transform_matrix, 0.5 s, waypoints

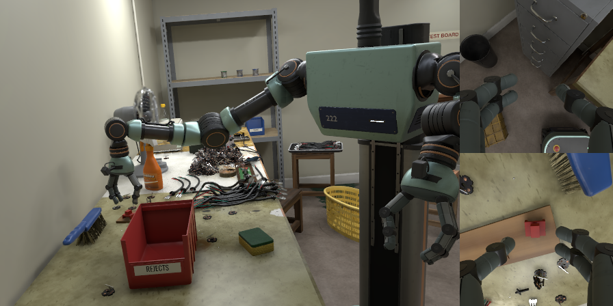R 525 -602 74, 0 0 -100, 38 -92 0, 49, tips 0 -35 146, 12 32 147, -12 31 147. L 496 306 171, 56 -4 -83, -3 -100 3, 47, tips 0 33 145, 12 -31 146, -12 -31 146. Base. Camera 1124 560 502, -66 -71 -23, -72 69 -7
right matrix: 0.924 0.384 -0.001 0.525 0.384 -0.924 -0.002 -0.602 -0.002 0.001 -1.000 0.074; gripper: 0.049; thumb: 0.000 -0.035 0.146; index: 0.012 0.032 0.147; middle: -0.012 0.031 0.147
left matrix: 0.826 -0.026 0.563 0.496 -0.006 -0.999 -0.038 0.306 0.563 0.028 -0.826 0.171; gripper: 0.047; thumb: 0.000 0.033 0.145; index: 0.012 -0.031 0.146; middle: -0.012 -0.031 0.146
base: 0.000 0.000 0.000

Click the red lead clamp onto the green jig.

right matrix: 0.923 0.384 0.006 0.524 0.384 -0.924 -0.001 -0.601 0.006 0.003 -1.000 0.044; gripper: 0.043; thumb: 0.000 -0.032 0.145; index: 0.012 0.031 0.146; middle: -0.012 0.030 0.146
left matrix: 0.826 -0.026 0.564 0.497 -0.005 -0.999 -0.038 0.306 0.564 0.029 -0.825 0.171
